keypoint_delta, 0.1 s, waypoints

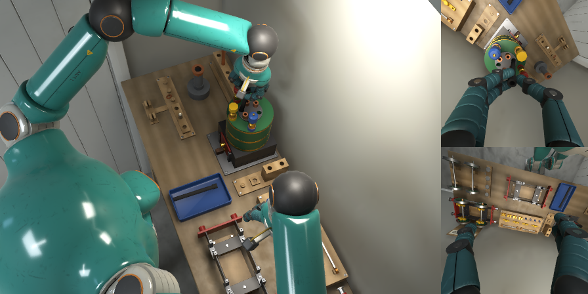R 124 873 273, 1 100 0, -61 1 80, 126, tips 0 -75 146, 12 74 147, -12 74 147. L 85 959 698, -6 98 19, -89 -14 43, 2, tips 0 10 145, 12 -8 146, -12 -10 147. Base. Camera 1277, 2 87 48, 100 -2 0

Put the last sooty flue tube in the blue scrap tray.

R500500499499502501499500502i500500500m500500500 L509505469496490526487492531t500489495i500508497m500510496
